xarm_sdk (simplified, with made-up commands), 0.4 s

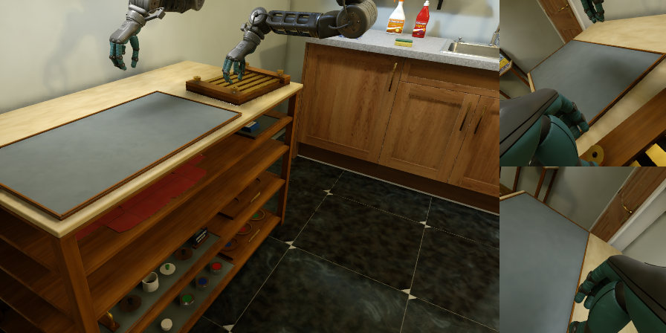R 384 -222 976, 0 0 -100, 100 -1 0, 26, tips 15 27 124, 24 67 125, 6 67 125, -10 40 66. L 84 -5 919, -1 -6 -100, -100 7 0, 42, tips 15 -18 125, 23 -75 125, 6 -75 125, -10 -40 66. Base. Camera 1079 840 1295, -69 -52 -50, -62 78 5
right.set_servo_cartesian([384.1, -222.0, 976.2, 179.9, -0.2, 89.6])
right.set_gripper_position(227)
right.move_thumb(15.4, 26.6, 124.2)
right.move_index(23.6, 66.8, 125.5)
right.move_middle(6.0, 67.5, 125.0)
right.move_ring(-10.1, 40.0, 66.2)
left.set_servo_cartesian([84.2, -4.6, 919.4, 179.8, -3.2, -94.3])
left.set_gripper_position(371)
left.move_thumb(15.4, -18.2, 124.5)
left.move_index(23.5, -75.4, 125.4)
left.move_middle(6.3, -74.8, 125.3)
left.move_ring(-10.1, -40.2, 65.8)
base.move(0.0, 0.0, 0.0)

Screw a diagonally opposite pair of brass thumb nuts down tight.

right.set_servo_cartesian([383.9, -221.9, 976.3, 179.9, -0.2, 89.6])
right.set_gripper_position(230)
right.move_index(23.7, 67.0, 125.5)
right.move_middle(6.0, 66.8, 125.5)
right.move_ring(-10.1, 39.9, 65.6)
left.set_servo_cartesian([84.2, -4.6, 919.4, 179.8, -3.2, -94.2])
left.set_gripper_position(372)
left.move_thumb(15.2, -18.3, 124.5)
left.move_index(23.6, -75.7, 125.4)
left.move_middle(6.2, -75.1, 124.9)
left.move_ring(-10.0, -40.5, 65.7)
base.move(0.0, 0.0, -4.8)
